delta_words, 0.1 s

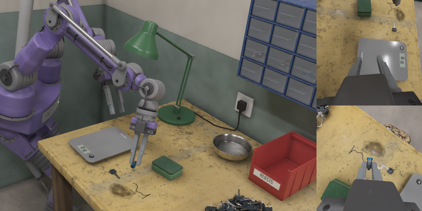R -10 742 1063, -15 91 -38, -94 -2 34, 12. L -95 699 1324, 29 84 -45, -67 -16 -73, 38. Camera 824, 4 45 89, 100 -9 0

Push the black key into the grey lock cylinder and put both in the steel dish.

R left 2 up 20 near 3 tipaway 2 ccw 15 tipright 1 close 12 L right 1 down 5 near 29 cw 1
